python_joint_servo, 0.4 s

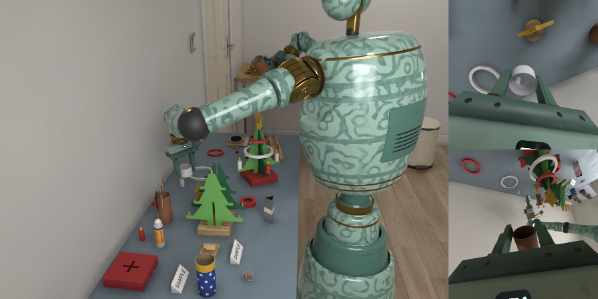R joints 71 31 -52 113 116 -80 4, 438 16 1105, 0 81 -59, -100 0 0, 45. L joints 41 73 -50 100 104 -91 48, 413 433 842, 0 -8 -100, 1 100 -8, 49. Torso joints 324. Base. Camera -735 1032 1484, 76 -51 -40, -57 -82 -4
right.servo_j([1.239, 0.546, -0.914, 1.966, 2.021, -1.391, 0.073])
right.gripper.move(0.045)
left.servo_j([0.711, 1.272, -0.870, 1.744, 1.812, -1.580, 0.845])
left.gripper.move(0.049)
torso.move(0.324)
base.move(0.000, 0.000, 0.000)

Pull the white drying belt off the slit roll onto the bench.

right.gripper.move(0.043)
left.servo_j([0.625, 1.259, -0.897, 1.643, 1.671, -1.442, 0.921])
left.gripper.move(0.047)
